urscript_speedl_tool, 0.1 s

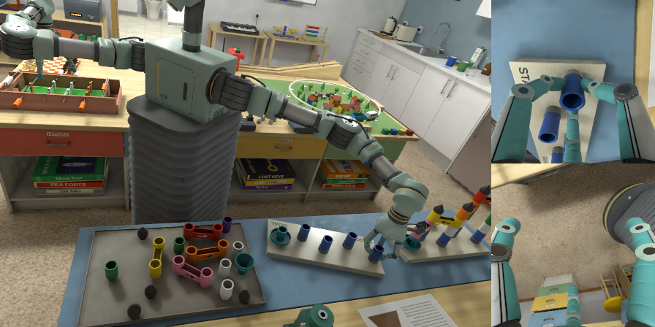R -712 531 1277, 0 100 0, 86 0 -51, 142, tips 0 -82 147, 71 41 147, -71 41 147. L 559 718 680, 1 100 -1, 46 -1 -89, 24, tips 0 20 145, 18 -10 145, -17 -11 145. Base. Camera 777, 10 55 83, 98 -17 0

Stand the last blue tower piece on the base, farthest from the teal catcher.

speedl(in_tool([0.000, 0.000, 0.000, 0.00, 0.00, 0.00]), a=5) # right
rq_move(0) # right
set_thumb([0.000, 0.000, 0.000]) # right
set_index([0.000, 0.000, 0.000]) # right
set_middle([0.000, 0.000, 0.000]) # right
speedl(in_tool([0.000, -0.004, 0.034, 0.00, 0.00, 0.00]), a=5) # left
rq_move(238) # left
set_thumb([0.000, -0.026, -0.021]) # left
set_index([-0.035, 0.023, -0.043]) # left
set_middle([0.038, 0.011, -0.030]) # left
set_base([0.000, 0.000, 0.00])
